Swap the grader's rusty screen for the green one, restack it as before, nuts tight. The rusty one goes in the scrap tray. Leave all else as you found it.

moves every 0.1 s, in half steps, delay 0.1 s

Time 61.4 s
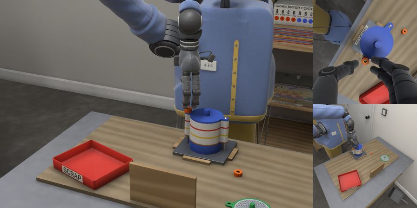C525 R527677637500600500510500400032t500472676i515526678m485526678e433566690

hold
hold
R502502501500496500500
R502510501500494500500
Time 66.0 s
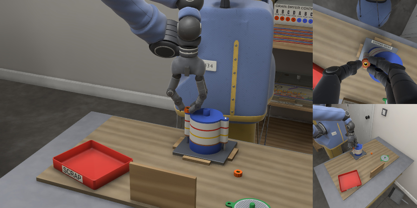C525 R526681637500600500600500503014t500481676i515518678m485517677e435564691

R502498501500406500500
R502498501500406502500e506492507
R502498501500406502500
R504498501500406502500e504492507
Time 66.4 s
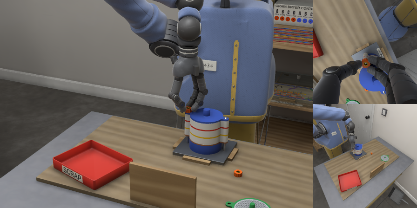C525 R526681636500600500579500561014t500481676i515518678m485517677e436562692

R502498501500406500500t500513495i500490496m500491497
R502498501500406500500e506490507
R502498501500406502500
R503498503500406502500e508490506
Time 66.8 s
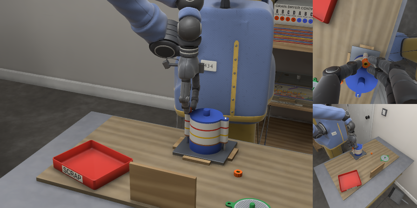C525 R527681636500600500510500600014t500481676i515518677m485517677e439559694

R503498503500406500500
R503498503500406500500e506492509
R503498503500404502500
R503498503500404502500e508488508
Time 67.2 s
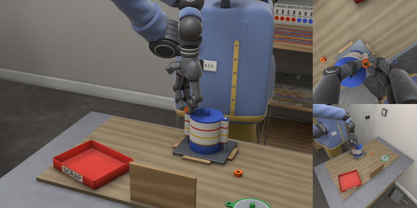C525 R527681637500600500441500581014t500481676i515517677m485516677e441557696

R503498503500408500500
R503498503500408500500e504490509
R500498502500406500500
R501498504500406502500e508490508
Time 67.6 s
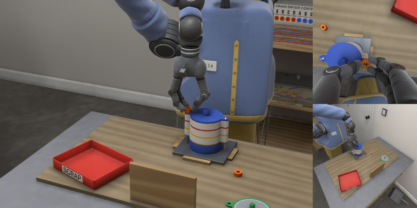C525 R527681637500600500403500522014t500481676i515517677m485516677e443554698

R501498504500406502500
R500498502500406500500e507490511
R500498502500406500500
R501498504500406500500e506490509
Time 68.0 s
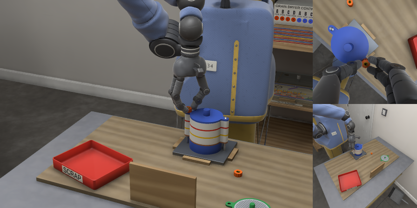C525 R527681637500600500412500452014t500481676i515517677m485516677e445551700

R500498502500406500500
R500498502500406502500e509490510
R500498502500416502500
R502498501500448500500
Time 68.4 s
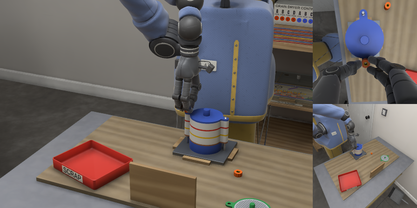C525 R527681638500600500457500410014t500481676i515517677m485516677e447549702

hold
hold
Rt500511496i500492498m500493498
Rt500509497i500494498m500494498
Rt500506498i500496499m500496499
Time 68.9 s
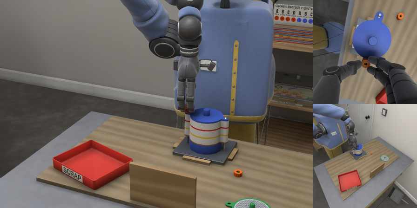C525 R527681638500600501478501402014t500481676i515518678m485517678e447549703

R502500501t500502499i500498499m500499499
R502500501498502500500t500499500i500501500m500501500e485514487
R502500501500506500500t500498500i500502500m500502500e477522481
R502500501500512500500t500497500i500503500m500503500e479522482
R502498501500524500500t500496500i500504500m500506500
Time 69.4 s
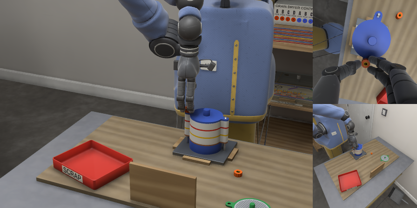C525 R527681637500600500473500404019t500478676i515520678m485518678e444552700

R504494501500538500500t500494500i500507500m500508500
R504494501500564500500i500505500
R504496501500586500500e490512492
R502498500500594500500
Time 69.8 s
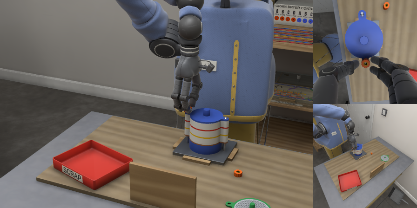C525 R527681637500600500433500426031t500473676i515526678m485526678e442554698

R504498499498594500500
R504498499498594500500e489512490
R502498501500596500500
R502496501500596500500e489514490
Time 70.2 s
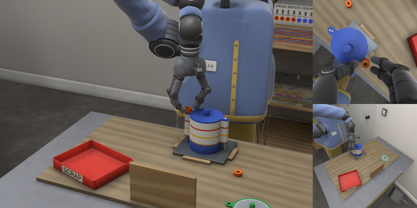C525 R527681637500600500401500490032t500472676i515526678m485526678e440557696

R502498500500596500500
R502498500500596500500e489512490
R502498500498594500500
R502498500498596500500e488514493
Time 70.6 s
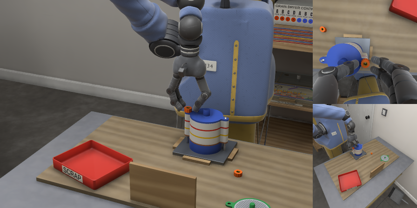C525 R527681637500600501414499552032t500472676i515526678m485526678e439559694

R502498500500596498500
R500498500500594500500e488514493
R500498502500594500500
R502498501500596500500e490512492
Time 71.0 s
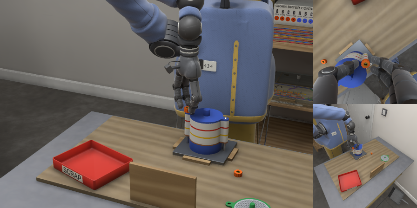C525 R527681636500600500479500598032t500472676i515526678m485526678e436562692

R500498502500596500500
R499498502500596500500e488512493
R500498502500596500500
R501496504498596500500e490512494
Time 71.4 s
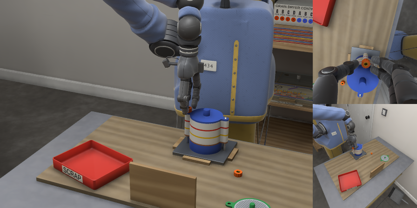C525 R526681636500600500542500591032t500472676i515526678m485526678e435564691

R501498504498594500500
R501498504500590500500e497500503
R502498501500590500500e501496506
R503498503500590500500e496504499
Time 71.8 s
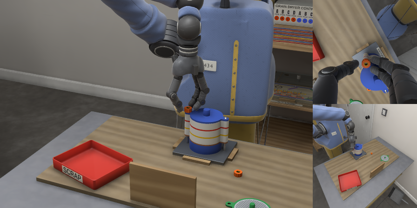C525 R526681637500600500591500541032t500472676i515526678m485526678e434565690

R503498503500592498500
R501498504500594498500e488514495
R503498503500592500500
R505496503500592500500e492512494
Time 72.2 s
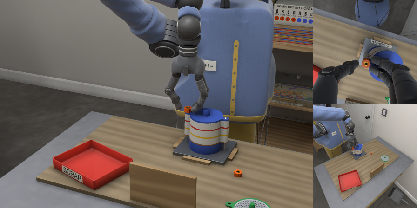C525 R526681637500600500593500463032t500472676i515526678m485526678e433567689

R503498503500592500500
R503498503500590500500e490512494
R505498503498590499500
R505498503498590500500e492512492
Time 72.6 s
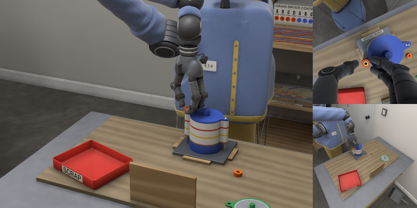C525 R527681638500600500548500412032t500472676i515526678m485526678e432569688

R502500501500568500500
R502502501500540500500
R502502501500518500500
hold
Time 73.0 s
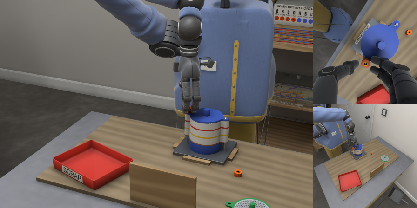C525 R527681638499600500514500401032t500472676i515526678m485526678e432570686

hold
Rt500504500i500496500m500496500
R504498501500498500500
R504498501500496500500t500504500i500496500
R502498501500494500500t500504500i500496500m500496500
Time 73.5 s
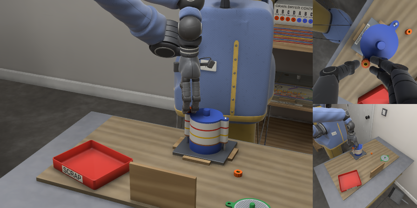C525 R527681638500600500515500401025t500476676i515523678m485523678e432570686

R502498501500490500500t500504500i500496500m500496500e496498507
R502498501500482500500t500504500i500496500
R500496502500462500500t500499500i500496500m500496500
R500498500500442500500i500496500m500500501
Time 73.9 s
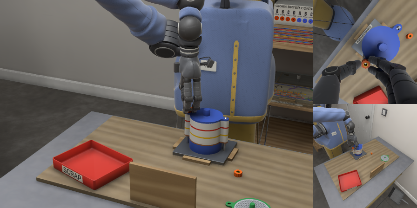C525 R527681638500600500532500405018t500479677i515519678m485520678e432570687

R500498500500424500500t500501500i500500499e499494506
R500498502500412502500t500507498i500496499m500497499
R500498502499406502500t500513496i500492497m500492497e502490508
R502498500500406500500t500515495i500488496m500489496
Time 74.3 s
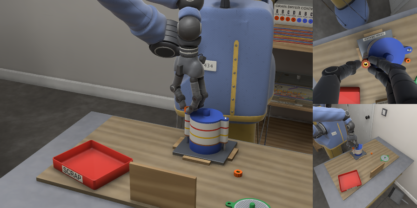C525 R526681637500600500582500443016t500480676i515518678m485518678e433568688

R502496500500406500500m500491496e502494508
R502496500500406502500t500514495i500489496m500490497
R504496499500404502500e506490507
R504498499500404500500
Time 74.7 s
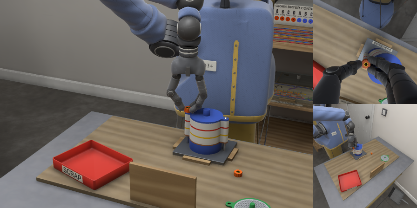C525 R526681637500600500600500503014t500481676i515517678m485518678e433566689

R504498499500406500500e502492508
R504496499500406500500
R504496501500404502500e506490507
R504498501499404502500
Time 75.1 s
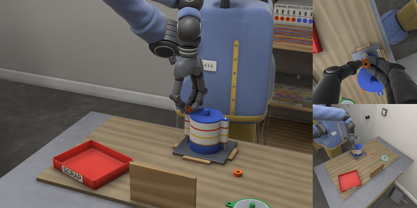C525 R526681636500600501566500575014t500481676i515517678m485517678e436563691

R504498501498406500500e506490509
R504498501500406500500
R505498503500404500500e506492507
R505498503500404502500
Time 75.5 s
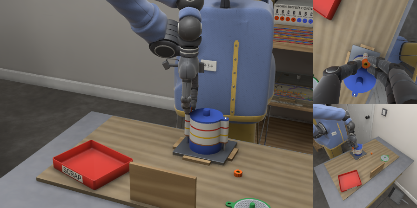C525 R527681636500600500499500600014t500481676i515517678m485517678e437560693

R505498503500406502500e508492506
R505498503500406500500
R505498503500406500500e504492509
R503498503500404500500
